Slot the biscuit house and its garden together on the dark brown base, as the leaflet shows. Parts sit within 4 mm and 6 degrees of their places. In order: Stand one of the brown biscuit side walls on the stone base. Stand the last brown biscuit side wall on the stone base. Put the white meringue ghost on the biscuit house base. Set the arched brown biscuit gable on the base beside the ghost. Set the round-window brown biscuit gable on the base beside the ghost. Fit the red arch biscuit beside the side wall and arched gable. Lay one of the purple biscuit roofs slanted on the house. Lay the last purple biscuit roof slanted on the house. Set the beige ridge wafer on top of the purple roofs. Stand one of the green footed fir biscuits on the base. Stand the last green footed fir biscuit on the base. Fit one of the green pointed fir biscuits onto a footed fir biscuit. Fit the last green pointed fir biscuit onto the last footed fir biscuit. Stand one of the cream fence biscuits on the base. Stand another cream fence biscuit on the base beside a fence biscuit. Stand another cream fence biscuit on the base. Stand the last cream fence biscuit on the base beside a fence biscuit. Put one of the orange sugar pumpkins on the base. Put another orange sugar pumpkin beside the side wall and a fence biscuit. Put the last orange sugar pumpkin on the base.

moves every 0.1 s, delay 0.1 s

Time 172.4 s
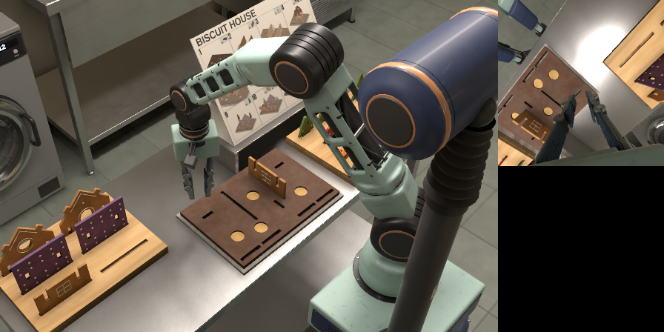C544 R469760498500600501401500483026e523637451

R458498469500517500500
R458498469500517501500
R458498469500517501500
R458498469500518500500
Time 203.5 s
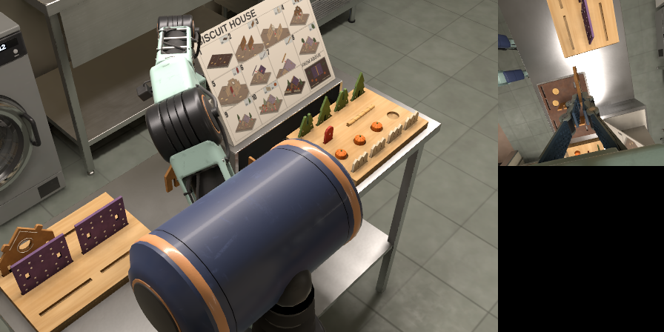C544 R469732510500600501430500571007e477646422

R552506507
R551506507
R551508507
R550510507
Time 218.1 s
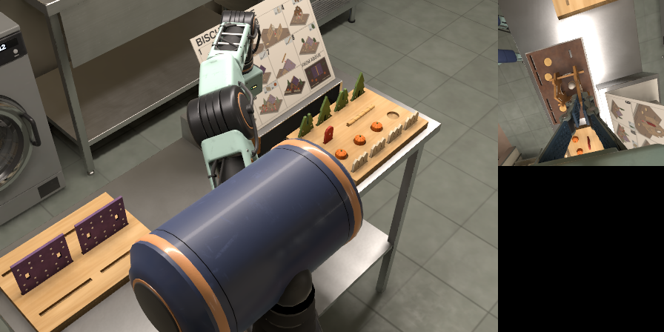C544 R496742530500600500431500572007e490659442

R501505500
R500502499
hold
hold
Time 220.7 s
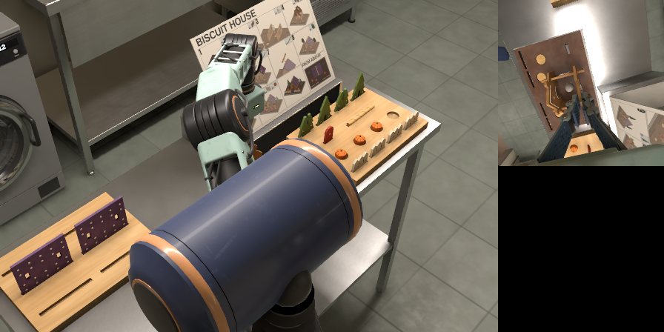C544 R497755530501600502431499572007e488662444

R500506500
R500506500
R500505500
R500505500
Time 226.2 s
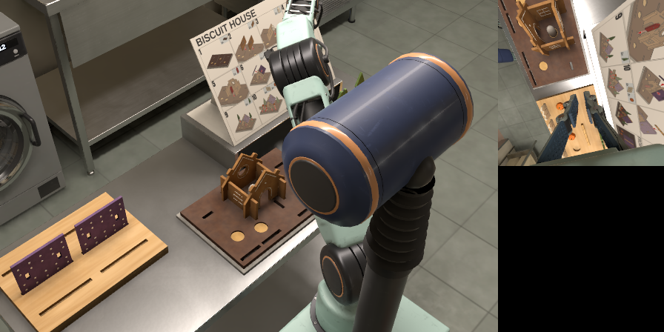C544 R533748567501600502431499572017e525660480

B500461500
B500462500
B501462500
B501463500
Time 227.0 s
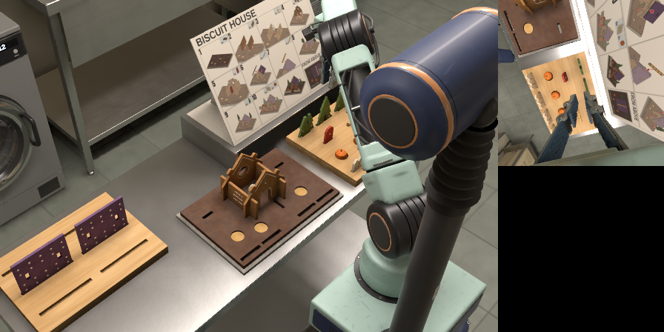C544 R556748591501600501431499572017e548660504

B501471500
B500473500
B500475500
B500478500
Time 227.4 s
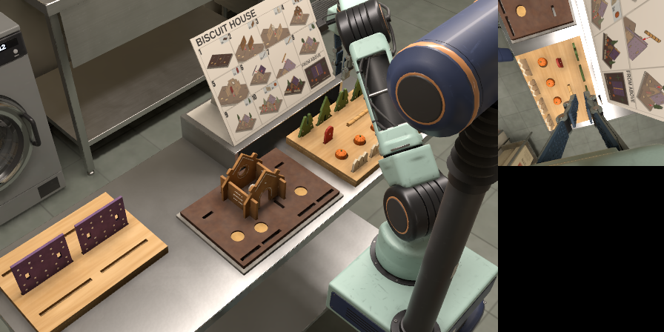C544 R565748601501600501431500572017e557660513

B500480500
B500483500
B501486500
B501489500
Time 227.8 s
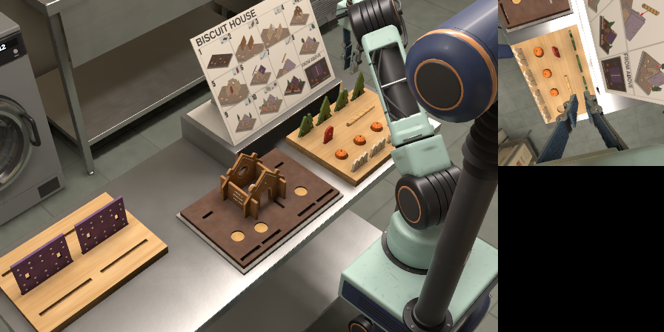C544 R572748607501600501431499572017e563660519

B500492500
B500495500
hold
hold
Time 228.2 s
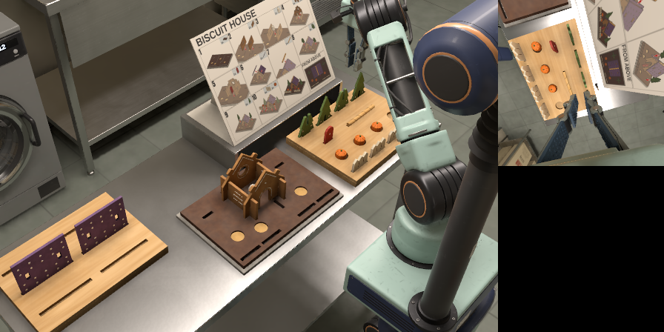C544 R574748610501600501431500572017e566660522

hold
hold
hold
R499496499
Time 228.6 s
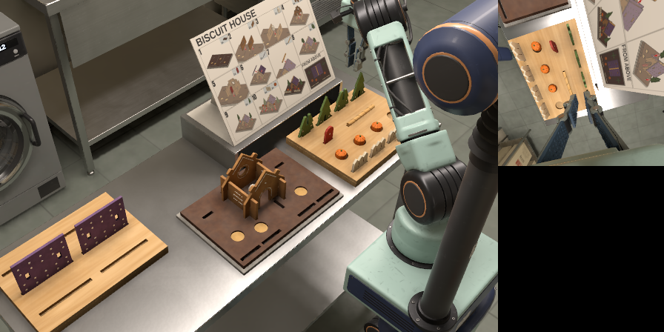C544 R574748610501600501431500572017e566660522

R498493496500500500509
R494495488501500499500
R488500479502500498500
R481508468503500497500
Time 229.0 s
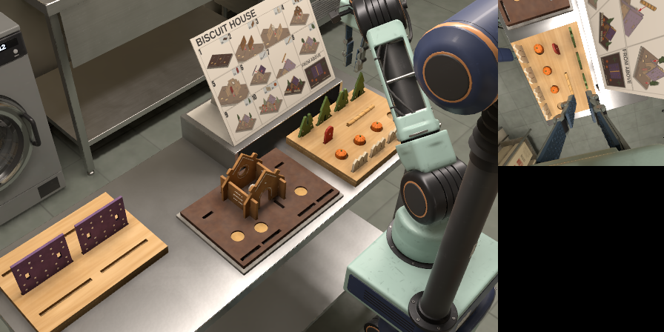C544 R572746606502600503431499572026e565657520

R478515461503499496500
R477518458503499495500
R477519458504500495500
R477521459504500495500
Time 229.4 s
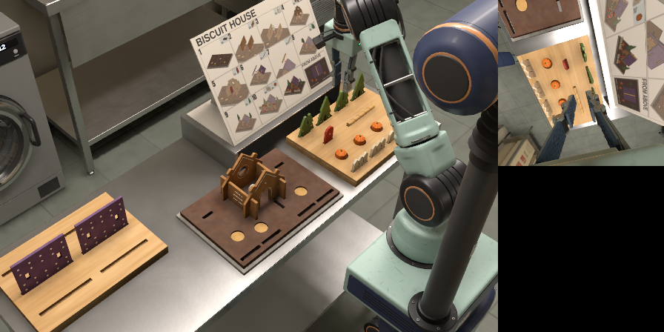C544 R563753589507599508430499572026e556647505

R479523461503499495500
R483526469503500496500
R488527478502500497500
R493523487501500498500
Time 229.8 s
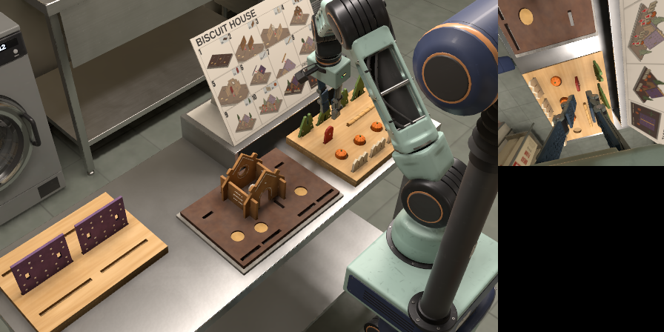C544 R555763574514598515430499571026e549642493

R497516495
R499509498
R500505500
hold
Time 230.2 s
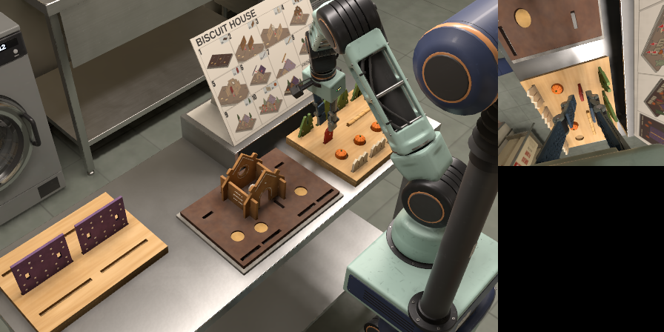C544 R554769572515598515430500571026e545645493

hold
R500500500
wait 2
R500506500
R500512500500499500500
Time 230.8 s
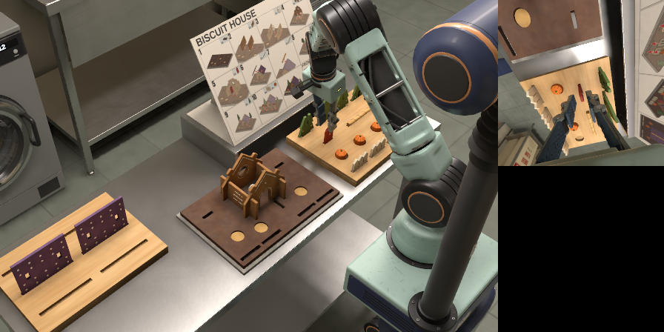C544 R554770572515598515430500571026e545645493

R500517500
R499517500
R500512500
R500506500
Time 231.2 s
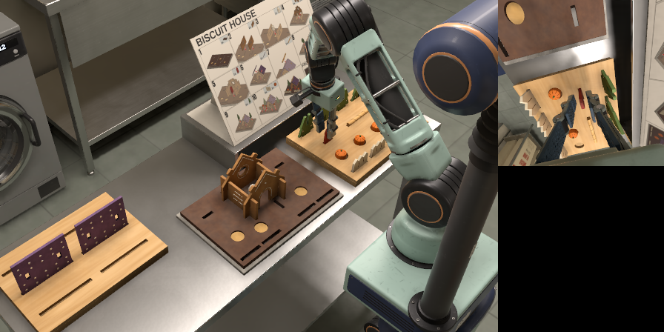C544 R554777572515598515429500571026e544648496

hold
hold
R500499500500500500482
hold
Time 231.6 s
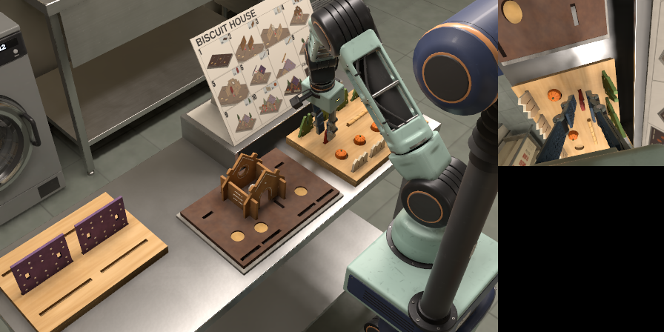C544 R554778572515598515429500571026e543649497

R500500500
hold
hold
hold
R500498500
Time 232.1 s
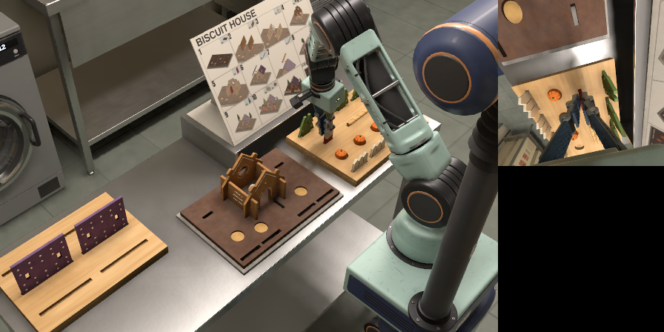C544 R554777572515598515429500571007e543648497

R500491500e498492499
R500483500e497484500
R500479500e499479501
R500481500e500480501
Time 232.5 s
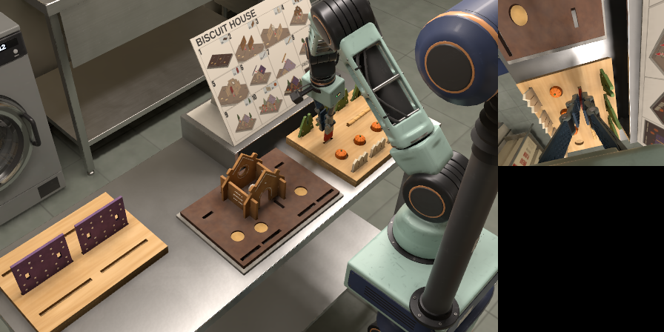C544 R554772572515598515429500571007e543645496

R500487500e500487501
hold
hold
hold
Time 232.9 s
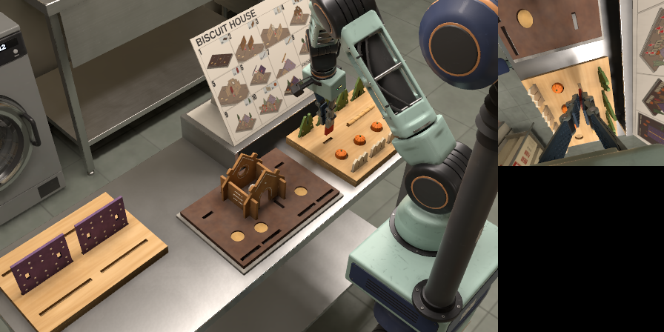C544 R554768572515598515429500571007e543639497

hold
hold
R500495500
R498489498500498500500
R493483493500493500500
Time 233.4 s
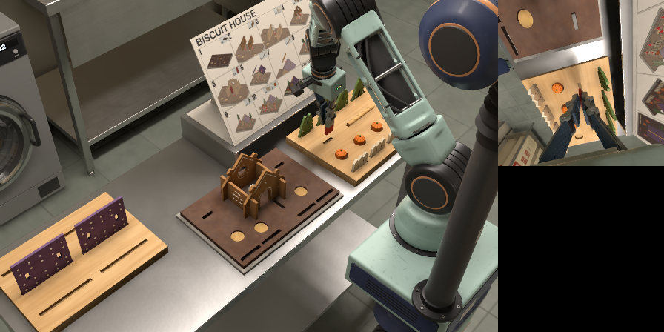C544 R554767572515598515429500571007e543639496

R487480488500488500500
R483482484500484500500
R480486483500482499500
R480490482499482499500
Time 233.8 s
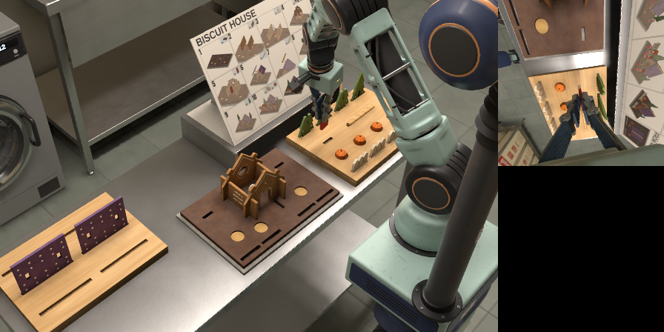C544 R549759567512598518419499558007e546632489

R479493481499482500500
R479493481500481500500
R480493481500481500500
R481494480499482500500
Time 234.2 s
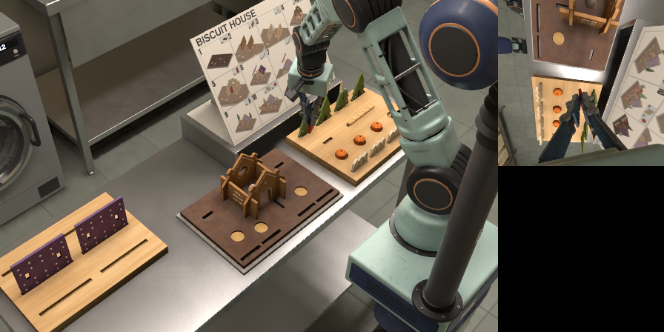C544 R540756559507598520406500533007e550627482

R482494479499482500500
R484494477500482500500
R485493476500482500500
R487493475499482500500
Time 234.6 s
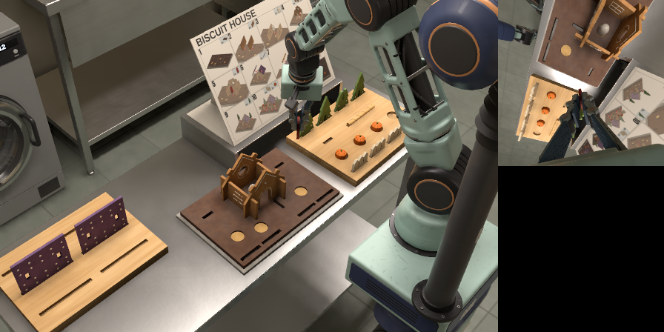C544 R532753550502598521400501506007e555622476

R489493475499482500500
R491494474500481500500
R492494473500481500500
R494493473499482500500
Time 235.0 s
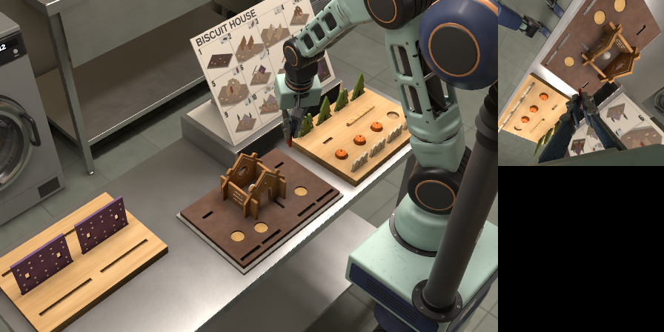C544 R527750538496598521403501477007e561618470

R495493472499482500500
R497494472500482500500
R497495472500482500500
R496496471499482500500
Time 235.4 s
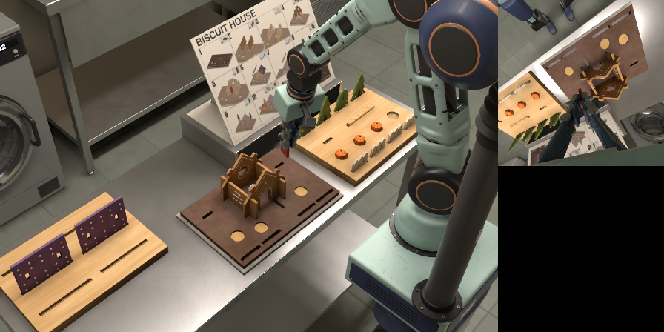C544 R525747526490598519413501451007e570615465

R496499471499483500500
R497507477499489500500
R498517486500495500500
R499532493499498500500
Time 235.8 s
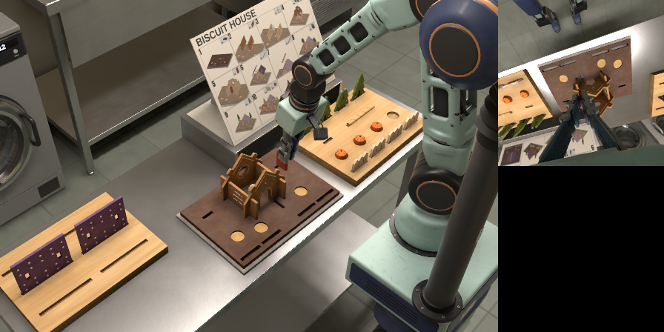C544 R523747514486598516426501433007e575613462

R499543498
R500547501
R500543501
R500531500
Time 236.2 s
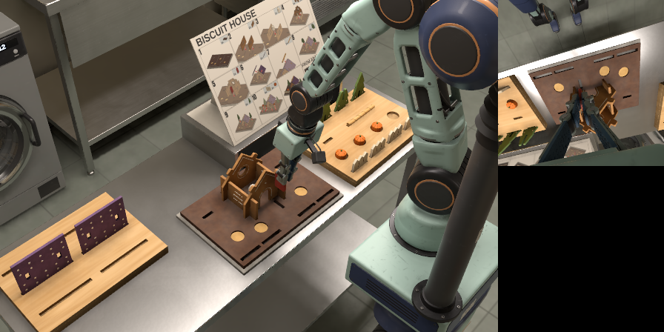C544 R523764513487598515427500431007e561618471

R500520500
R500510500
R500505500
hold
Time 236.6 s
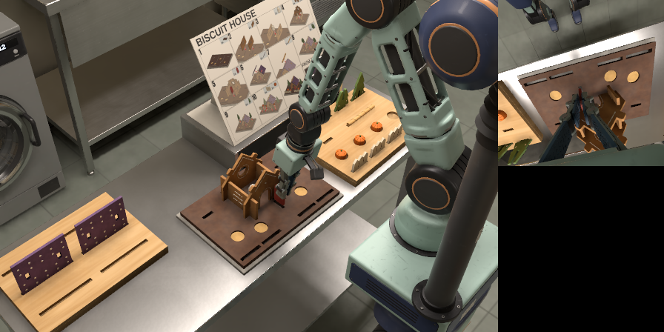C544 R523775513486598515427500431007e555623479

hold
R500500500
hold
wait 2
R501501500500499500500
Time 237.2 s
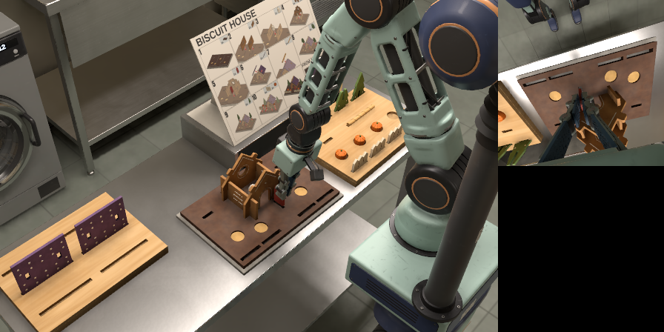C544 R523775513486598515427500431007e554624480

R501502500499498501500
R501503500
R500503500
R499504499
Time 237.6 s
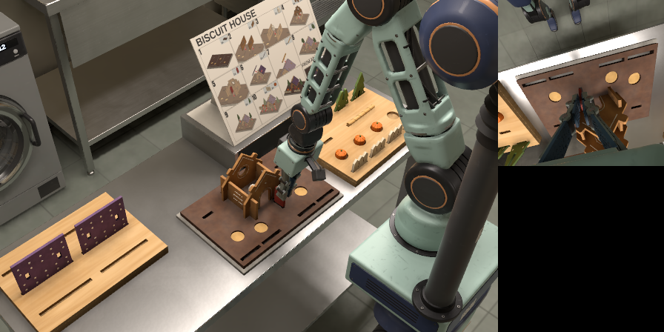C544 R523776513485598514428499430007e555624482

R499505500
R500505501
R500505500
R500504500
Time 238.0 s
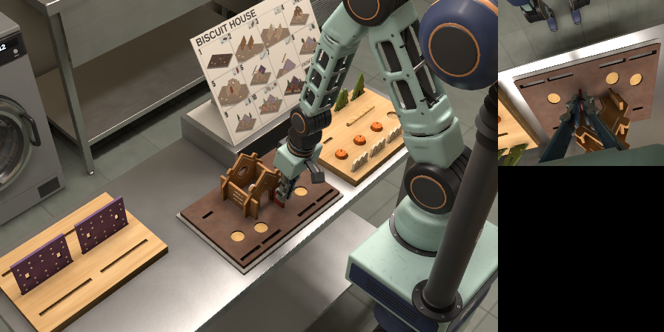C544 R523778513485598514428499430007e554625484

hold
R500501500
hold
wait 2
R500500500499500500506
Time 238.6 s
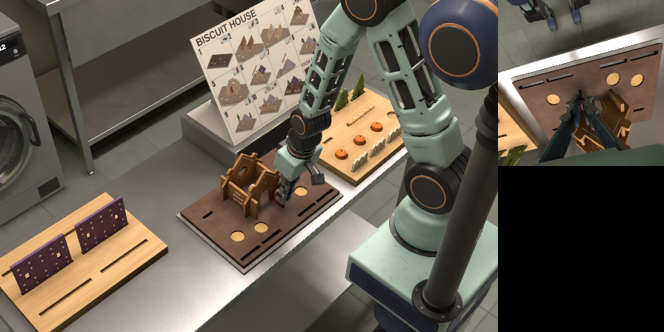C544 R523779513485598514428499430007e553626485

hold
hold
hold
hold
hold
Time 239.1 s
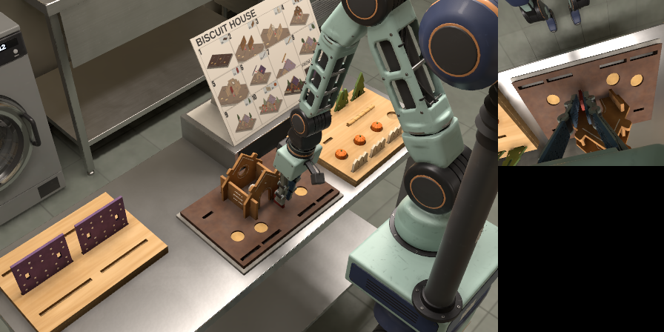C544 R523779513485598513428498430013e554626485

R500496500
R500490500
R501481500
R500472500501500500540
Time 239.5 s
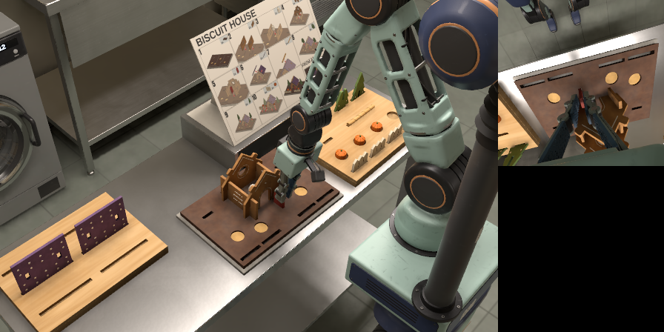C544 R523776513485598513428498430013e555625484

R498462498501500501540
R495454497502500502540
R487453493503500503540
R477456489504500504540
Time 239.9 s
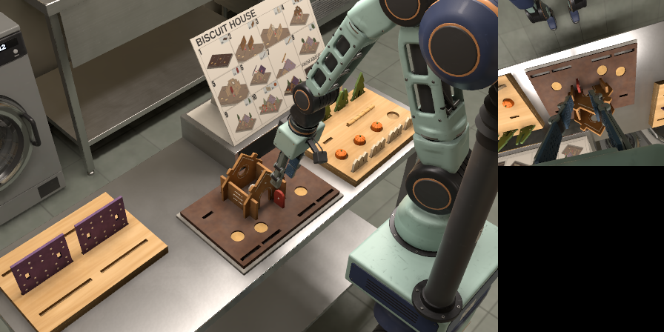C544 R521758512482597515429498430046e566617470

R465466484506500504540
R458477481506500505540
R452488478506500505540
R450496477505500505540
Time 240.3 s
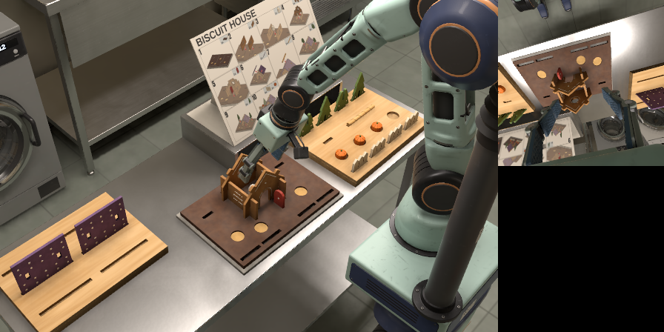C544 R506745504476594523429499430103e574613458

R448501477505500506529
R448504479505500506500
R449504482505500506500
R448504484506500506500e463515469
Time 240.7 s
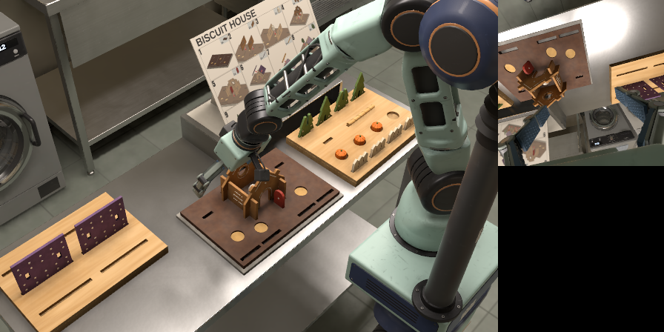C544 R483746494469590531429500430138e562616453

R447503487506500506500e463519467
R445503489506500506500
R445504493506500506500
R445504496506500507500
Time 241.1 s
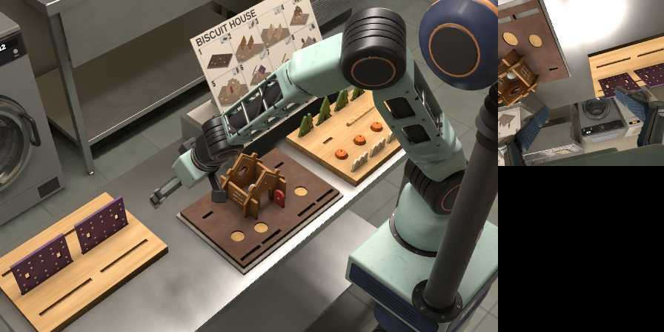C544 R459747489462584539429500430138e546624440

R445503498506500507500
R445503500506499506500
R444505501506499506500
R446507502505500506500
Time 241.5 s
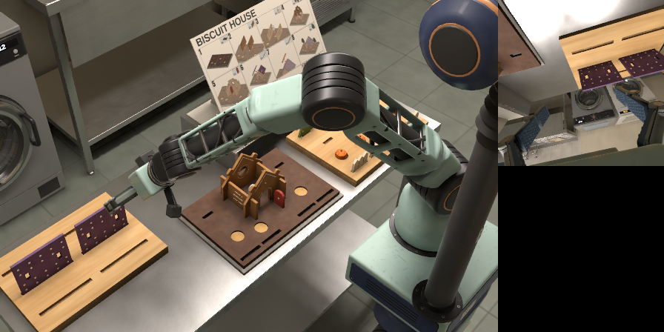C544 R435749487455577546429501429138e532636431

R451513502505500505500
R460519503504500504500
R475521502
R489517502501499502500
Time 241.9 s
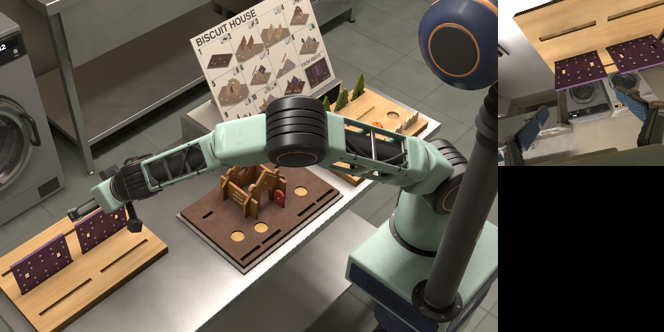C544 R415755487451571550429501430138e519653427

R498511502
R500506501500500501500
R501503501
hold
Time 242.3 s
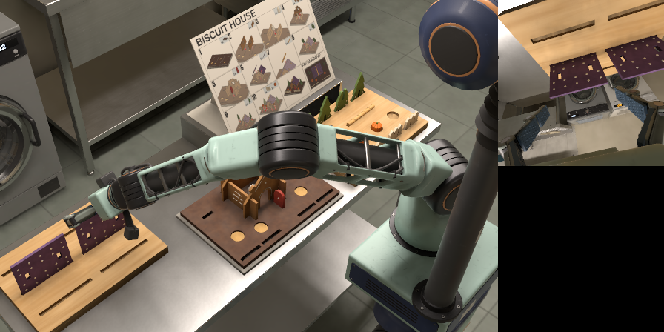C544 R414759487450570551429500429138e516658425

hold
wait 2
R500504501
R500510501500500501500
R500518501
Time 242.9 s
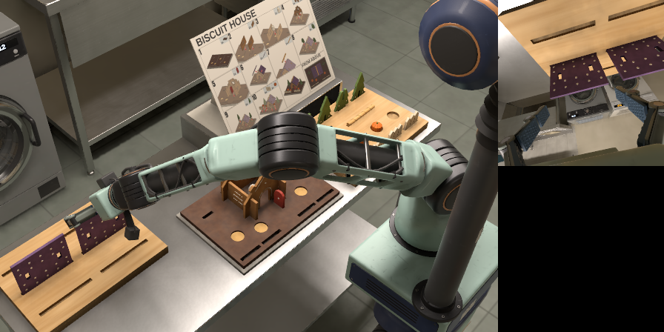C544 R414760487450570551429500429138e516659425

R500524500
R500529501
R500530500
R499523500
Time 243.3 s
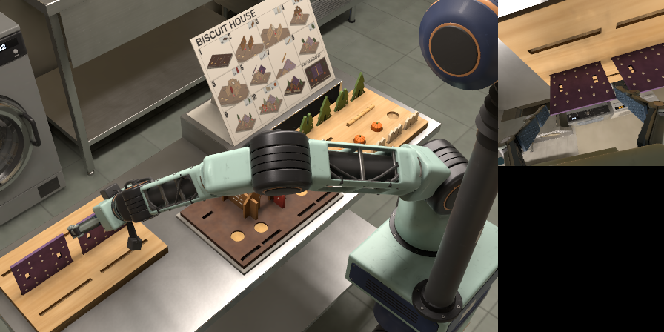C544 R414770488449570551429500429138e513666422

R500516500
R500508500
R500503499
hold
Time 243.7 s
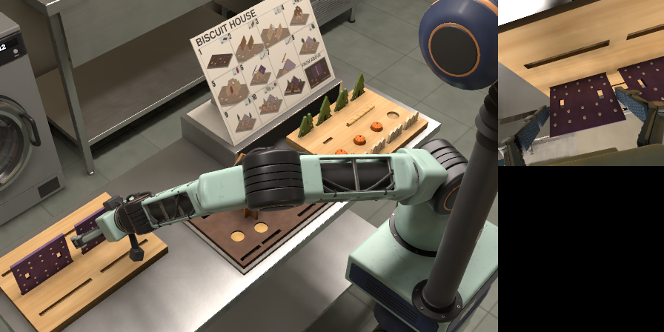C544 R414778488449570551429500429138e511673421

R500501500500500500488
hold
hold
hold
